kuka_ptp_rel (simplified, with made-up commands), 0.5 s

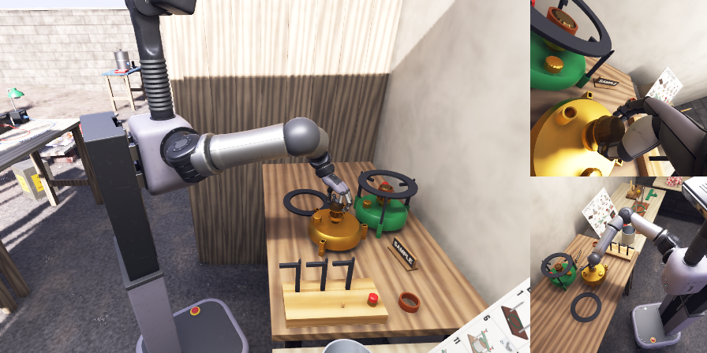R joints 115 44 44 101 73 82 -49, 511 -264 144, 0 0 -100, 27 -96 0, 45, tips 12 11 105, 20 68 105, 5 68 105, -8 34 55. Torso joints 815. Base. Camera -122 -831 697, 46 75 -48, 85 -53 -1

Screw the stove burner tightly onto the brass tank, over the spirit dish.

PTP_REL {A1 10.15, A2 17.16, A3 -9.94, A4 7.61, A5 -11.49, A6 -33.83, A7 -51.14}
GRIP(44.9)
